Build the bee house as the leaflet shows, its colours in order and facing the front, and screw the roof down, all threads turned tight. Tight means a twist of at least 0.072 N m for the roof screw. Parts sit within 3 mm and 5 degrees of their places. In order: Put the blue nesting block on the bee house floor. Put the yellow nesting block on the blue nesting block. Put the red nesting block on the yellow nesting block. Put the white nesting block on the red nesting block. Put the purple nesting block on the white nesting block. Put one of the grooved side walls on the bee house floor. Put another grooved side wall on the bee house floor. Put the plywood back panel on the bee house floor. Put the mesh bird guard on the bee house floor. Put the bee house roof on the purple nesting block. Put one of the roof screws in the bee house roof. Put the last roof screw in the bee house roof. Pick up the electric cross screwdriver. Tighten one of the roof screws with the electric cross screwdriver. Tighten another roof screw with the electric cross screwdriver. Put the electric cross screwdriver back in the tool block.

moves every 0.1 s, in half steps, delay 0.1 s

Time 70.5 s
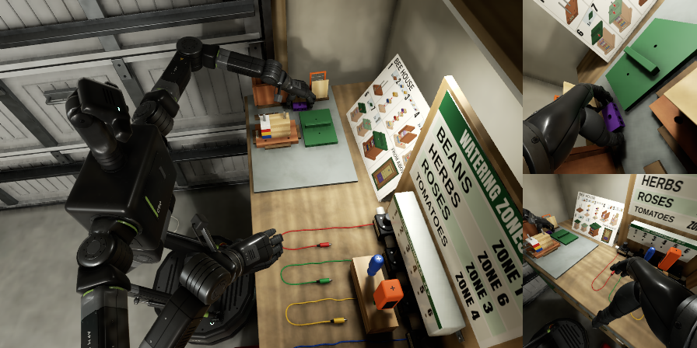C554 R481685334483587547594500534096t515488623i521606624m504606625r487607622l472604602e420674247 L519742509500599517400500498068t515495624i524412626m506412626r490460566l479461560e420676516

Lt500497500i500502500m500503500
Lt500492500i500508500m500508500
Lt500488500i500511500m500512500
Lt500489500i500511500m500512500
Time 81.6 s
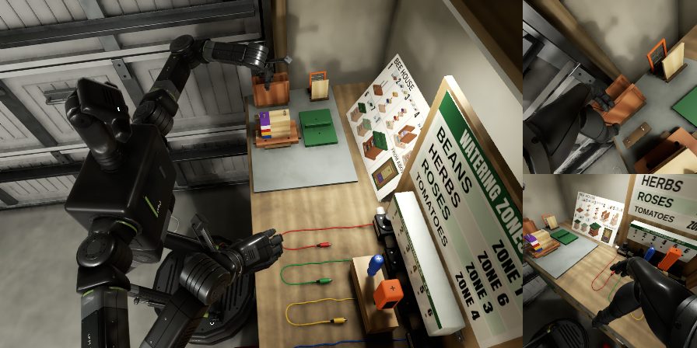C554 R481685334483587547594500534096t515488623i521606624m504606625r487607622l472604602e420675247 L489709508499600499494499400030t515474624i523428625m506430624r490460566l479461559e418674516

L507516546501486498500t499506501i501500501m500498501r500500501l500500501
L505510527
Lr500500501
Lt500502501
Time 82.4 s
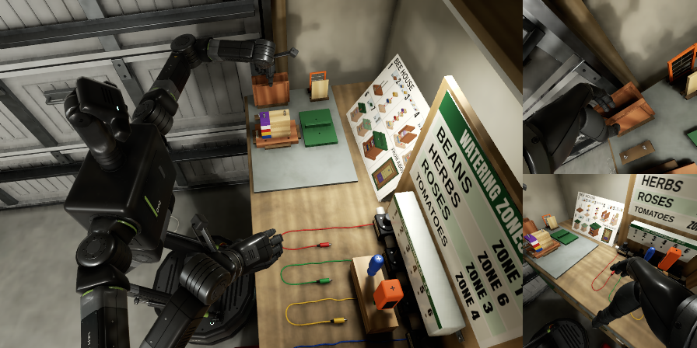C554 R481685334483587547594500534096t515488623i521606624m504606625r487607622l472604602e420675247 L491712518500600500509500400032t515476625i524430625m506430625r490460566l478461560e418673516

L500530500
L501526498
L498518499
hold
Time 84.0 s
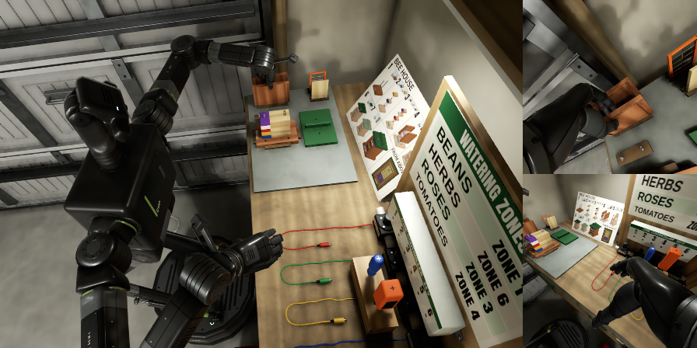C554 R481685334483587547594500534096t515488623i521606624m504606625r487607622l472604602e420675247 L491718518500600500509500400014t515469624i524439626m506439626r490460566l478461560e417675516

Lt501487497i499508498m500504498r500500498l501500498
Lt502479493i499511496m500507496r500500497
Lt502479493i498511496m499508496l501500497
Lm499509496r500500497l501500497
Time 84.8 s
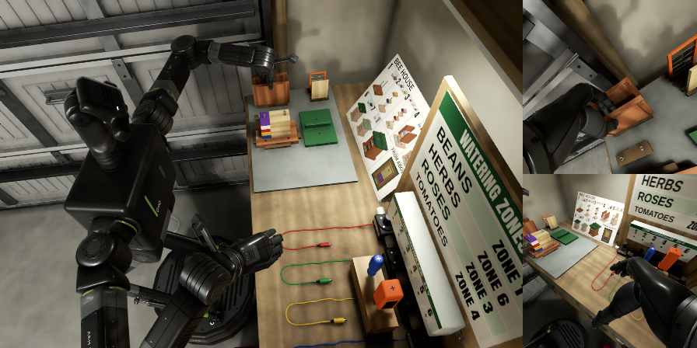C554 R481685334483587547594500534096t515488623i521606624m504606625r487607622l472604602e420675247 L491718518500600500509500400011t515467624i524441625m506441625r490460561l479461555e417675516

Lr500499497l500499498
L500490497
L500472497
L501460488t503480493r499499498l500499498
L504456472
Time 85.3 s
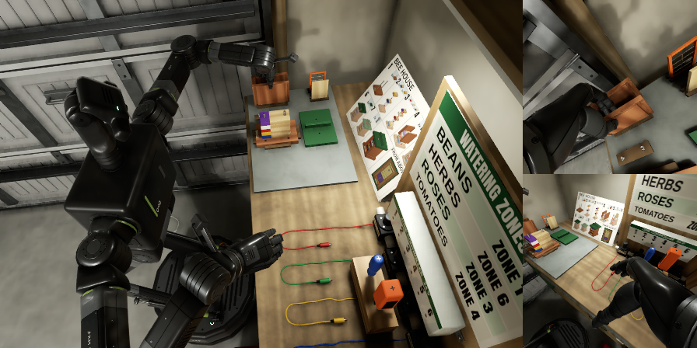C554 R481685335483587547594500534096t515488623i521606624m504606625r487607622l472604602e420675247 L491716518500600500509500400011t515467624i524441625m506441625r490459558l479460553e418674516

Re501500498 L505466448e526478493
Re501500498 L507482427e531466489
L507492414i498511496m500508496r500498499l500499500e538456484
L506496411e544454479
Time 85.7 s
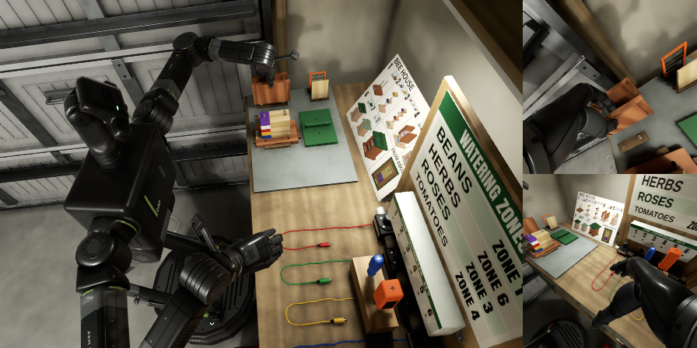C554 R481685335483587547594500534096t515488623i521606624m504606625r487607622l472604602e420675247 L492710509501600500509500400011t515467624i524441625m506441625r490458556l478459551e422670515

L505498412e546458477
L505502415499500502500e547464476
L505506428
L503512447
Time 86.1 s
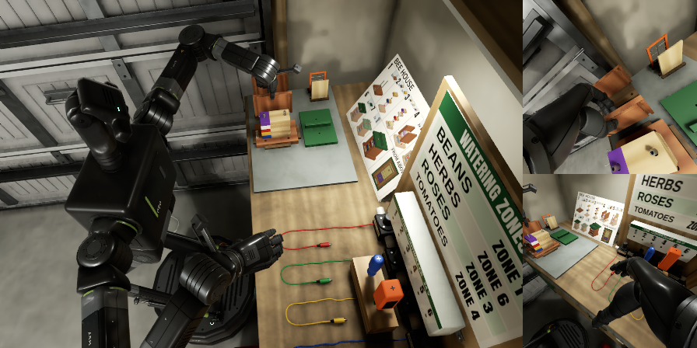C554 R481685334483587547594500534096t515488623i521606624m504606625r487607622l472604602e420675247 L493710492500600500509500400011t515467624i523441625m506441625r490457556l478458551e430662511

L502512468
hold
L500500497
hold
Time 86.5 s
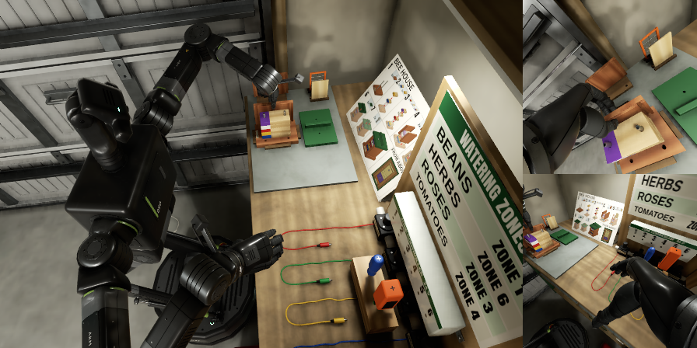C554 R481685334483587547594500534096t515488623i521606624m504606625r487607622l472604602e420675247 L493713485500600500509500400011t515467624i523441625m506441625r490457556l478458551e435660508

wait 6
L497498500
L498498499
L498500499498498499500
L500502497498498496500
L498506496
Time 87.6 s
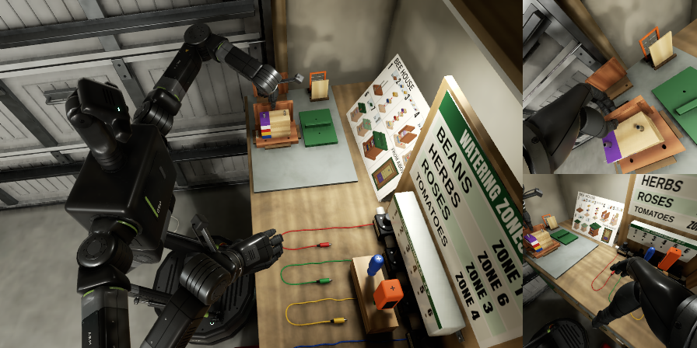C554 R481685334483587547594500534096t515488623i521606624m504606625r487607622l472604602e420675247 L493713485500600499509499400011t515467624i523441625m506441625r490457556l478458551e435661508

L500508497
L498508499
L500508500
L498510499
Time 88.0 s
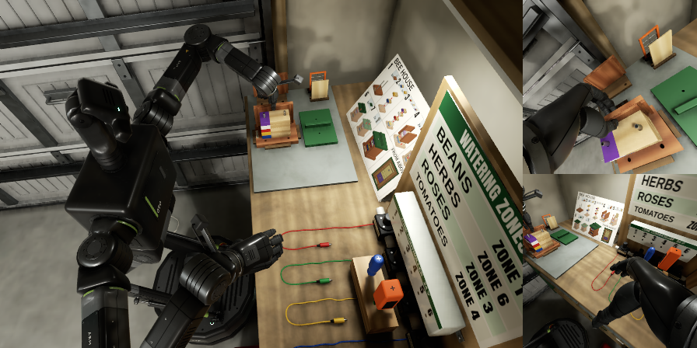C554 R481685334483587547594500534096t515488623i521606624m504606625r487607622l472604602e420675247 L493715484502600499510499400011t515467624i523441625m506441625r490457556l478458551e435661509

L500510500
L498508499
L500498500
hold
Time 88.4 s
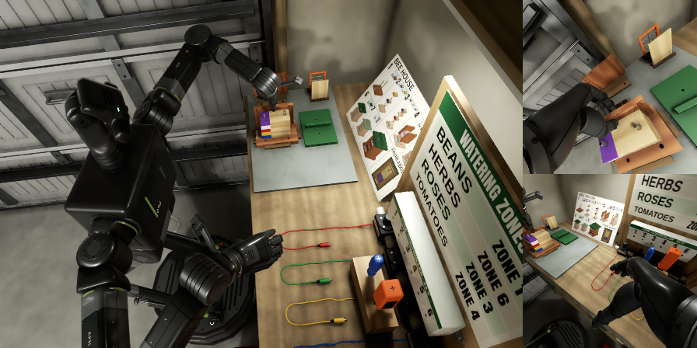C554 R481685334483587547594500534096t515488623i521606624m504606625r487607622l472604602e420675247 L493716484502600499510499400011t515466624i523441626m506440625r490457556l478458551e435662509

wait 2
L498498499
hold
Lt502490497i499506498m500504498
Lt499500500i500501500m500501500
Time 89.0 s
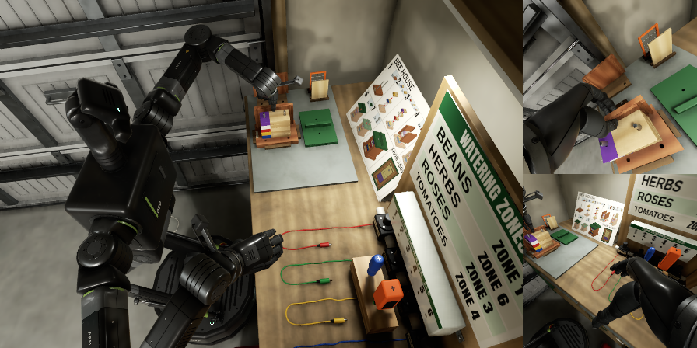C554 R481685334483587547594500534096t515488623i521606624m504606625r487607622l472604602e420675247 L493716484502600499510499400011t515467624i524441626m507440625r490457556l478458551e435662509

Lt500501500i500499500m500499500
Lt500502500i500498500m500498500
Lt500502500i500498500m500498500
Lt500503500i500497500m500497500
Lt500507500i500493500m500494500r500502504l501502502
Lt500508500r500501503l500501503
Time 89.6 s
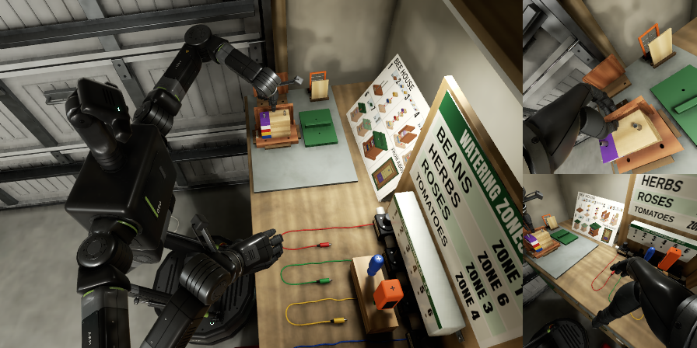C554 R481685334483587547594500534096t515488623i521606624m504606625r487607622l472604602e420675247 L493716484502600499510499400017t515469624i524438626m507437625r490457556l478458551e435662509

Lt500507500r500502507l501502506
Lt500502500r500500504l500500504
Lt500499500r500500504
Lr500500502l500500502
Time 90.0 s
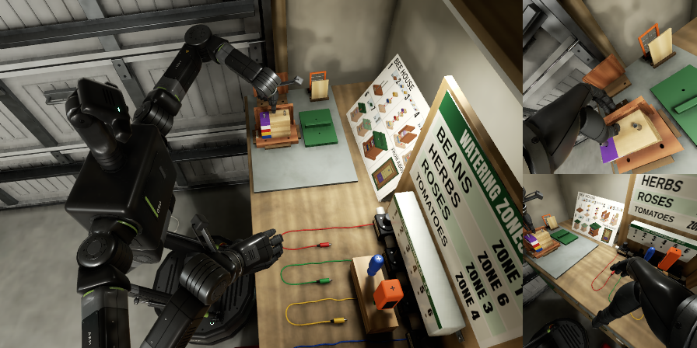C554 R481685334483587547594500534096t515488623i521606624m504606625r487607622l472604602e420675247 L493716484502600499510499400030t515477624i524432626m507432625r490459562l478460556e435662509

Lt500498500r500500502
Lr500500502
Lr500500502l500500501
L499496502r500501501
L499480504r500501501
L499462514m500499500
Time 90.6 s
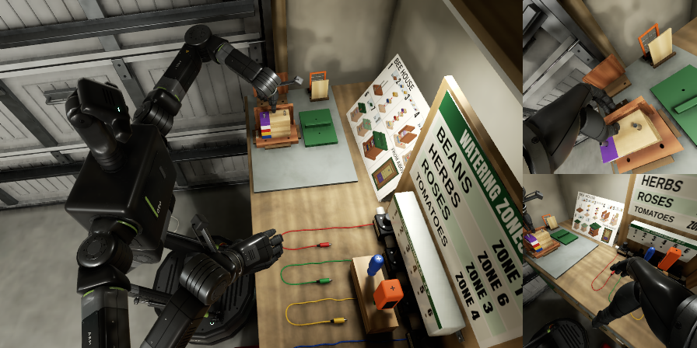C554 R481685334483587547594500534096t515488623i521606624m504606625r487607622l472604602e420675247 L493716484502600499510499400028t515475624i524432626m507432625r490459565l478460559e435662509

L495460545t500501500l501501501e470498512
L492470578i500499499e454510520
L488484603500500503500m500499500
L489492611t500501500m500499500
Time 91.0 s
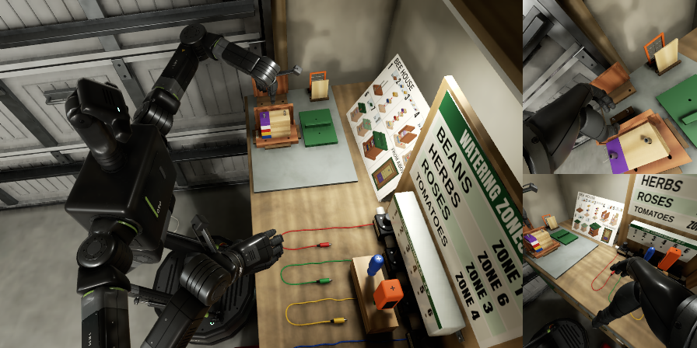C554 R481685334483586547594500534096t515488623i521606624m504606625r487607622l472604602e420675247 L493709492502600499510499400029t515475624i524432626m507431625r490460566l479461559e429662511

L490498614i500499500
L492500611503500500500t500501500m500499500
L490506607
L492512598
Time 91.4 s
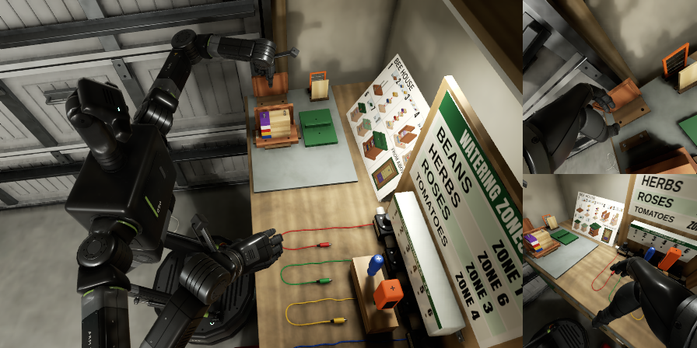C554 R481685334483587547594500534096t515488623i521606624m504606625r487607622l472604602e420675247 L491709514500600498510498400031t515476624i524430625m507430625r490460566l479461560e419670515

L494516576
L497516553
L497510526
L499502507
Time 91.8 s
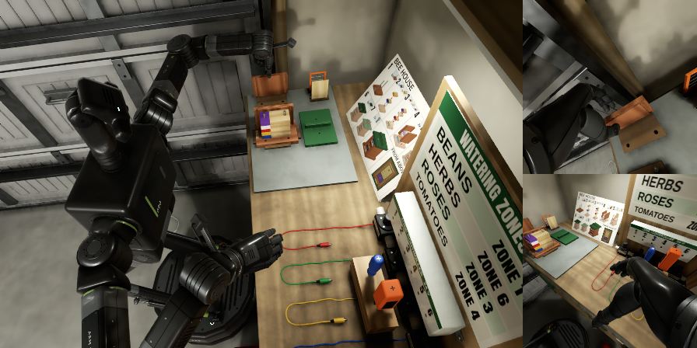C554 R481685335483587547594500534096t515488623i521606624m504606625r487607622l472604602e420675247 L489712530500600499510499400031t515476624i524430625m507430625r490460566l479461560e414674517

L501498498502502501500
hold
hold
hold
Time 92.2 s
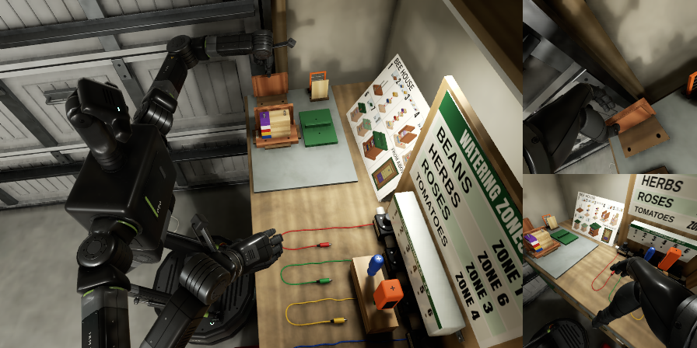C554 R481685334483587547594500534096t515488623i521606624m504606625r487607622l472604602e420675247 L489712532500600500509500400031t515476624i524430625m507430625r490460566l479461560e414675517

hold
hold
L501496496
hold
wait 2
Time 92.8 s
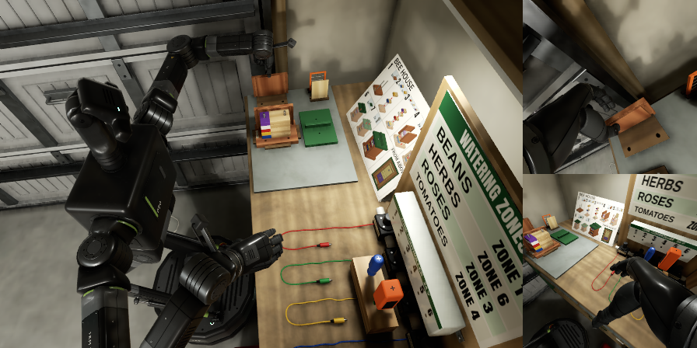C554 R481685334483587547594500534096t515488623i521606624m504606625r487607622l472604602e420675247 L489712531500600500509500400031t515476624i524430625m507430625r490460566l479461560e414675517

L501512498
L503524500501500498500
L500530500
L500526500
L498516499
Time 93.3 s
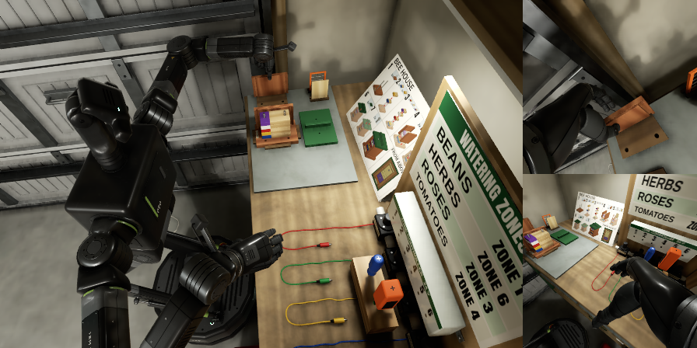C554 R481685334483587547594500534096t515488623i521606624m504606625r487607622l472604602e420675247 L489716532500600500509500400031t515476624i524430625m507430625r490460566l479461560e414675517

hold
hold
L501498498t500497500i500502500m500503500
Lt500495500i500504500m500505500
Lm500505500
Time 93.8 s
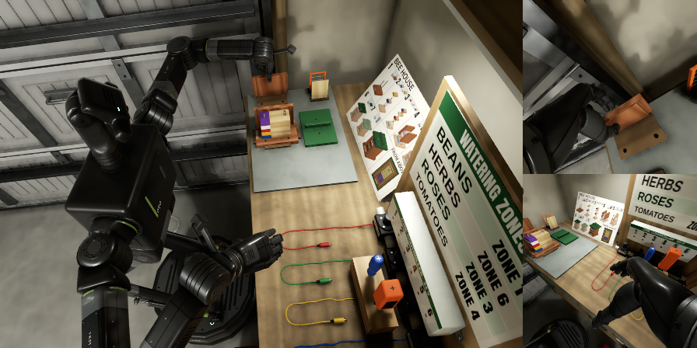C554 R481685334483587547594500534096t515488623i521606624m504606625r487607622l472604602e420675247 L489718532500600500509500400031t515476624i524430625m507430625r490460566l479461560e413676517

Lt500496500i500504500m500505500
Lt500496500i500504500m500505500
Lt500496500i500504500m500505500
Lt500496500i500504500m500506500
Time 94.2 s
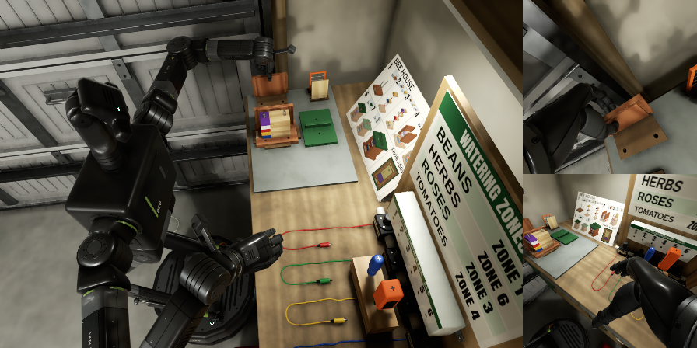C554 R481685334483587547594500534096t515488623i521606624m504606625r487607622l472604602e420675247 L489718532500600500509500400020t515471624i524436625m507437625r490460566l479461560e413676517

Lt500496500i500504500m500506500
Lt500501500i500504500m500501499
Li500504500
Li500505500
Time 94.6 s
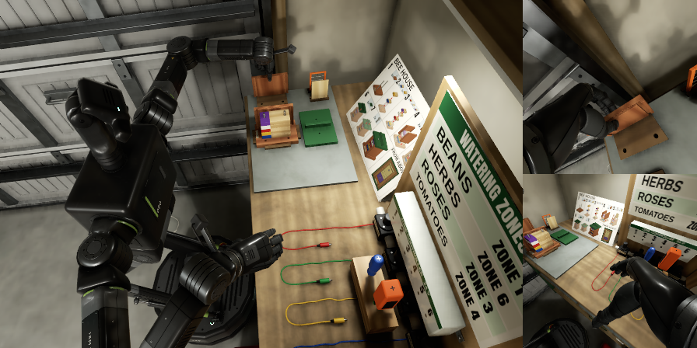C554 R481685334483587547594500534096t515488623i521606624m504606625r487607622l472604602e420675247 L489718532500600500509500400014t515469625i524440625m507441626r490460566l479461560e413676517

Lt501490498i499502499m499505499l500500499
Lt502482495i499504498m499509498r500500497l500500498
Lt502476492i498507496m499511496l501500497
Lt502479493i498509497r500500497
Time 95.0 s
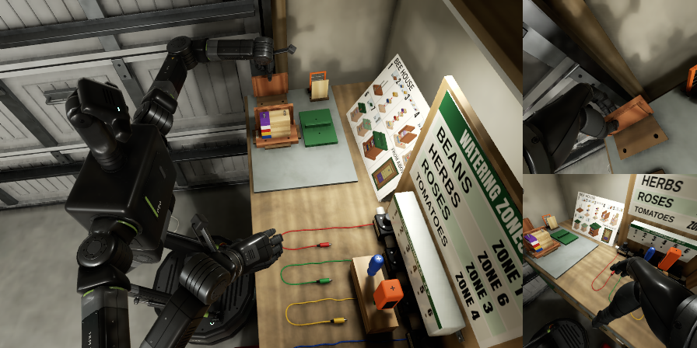C554 R481685334483587547594500534096t515488623i521606624m504606625r487607622l472604602e420675247 L489718532500600500509500400012t515468624i524441625m506441625r490460565l479461559e413676517

Lm499511495r500500497l501499497
Lr500500497
Ll500500498
Lr500500497l500500498
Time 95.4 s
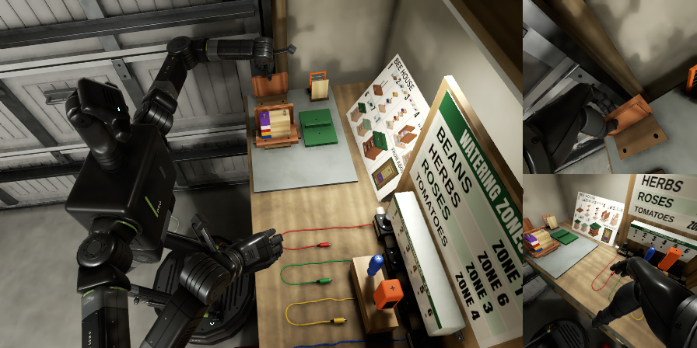C554 R481685334483587547594500534096t515488623i521606624m504606625r487607622l472604602e420675247 L489718532500600500509500400011t515467624i523441625m506442625r490460561l479460555e413676517

hold
L500488497
L500470497r500499498l500499498
L501448493500504500500
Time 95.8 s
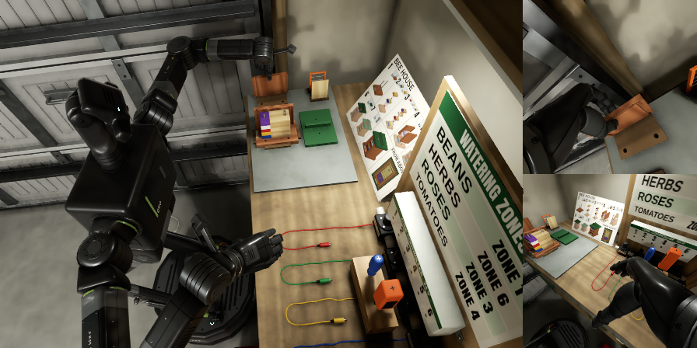C554 R481685335483587547594500534096t515488623i521606624m504606625r487607622l472604602e420675247 L489717532500600500509500400011t515467624i523441625m506442625r490460559l479460553e413676517

L501430486500514500500
L502414471500530500500t501480493m500511495r500499499l500499499
L503404457500548500500
L503402447500560500500
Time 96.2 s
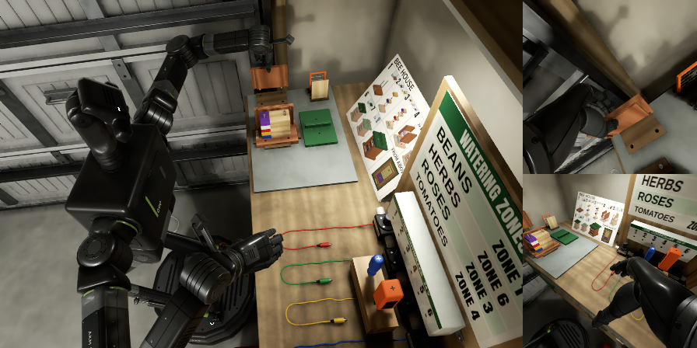C554 R481685335483587547594500534096t515488623i521606624m504606625r487607622l472604602e420675247 L490703528500600500495500400011t515467624i523441625m506442625r490459557l478459551e413675517

L504406442500566500500r499499499
L504416442500566500500
L504434442500566500500
L505456445500566500500
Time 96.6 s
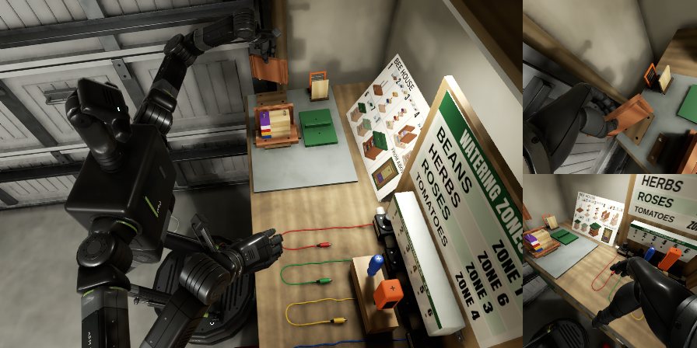C554 R481685334483587547594500534096t515488623i521606624m504606625r487607622l472604602e420675247 L491686517500600500453500412011t515467624i523441625m506442625r490458556l478458551e412674517

L504476450500566500500
L504488450500568500500
L504494450500568500500
L505494448500566500500
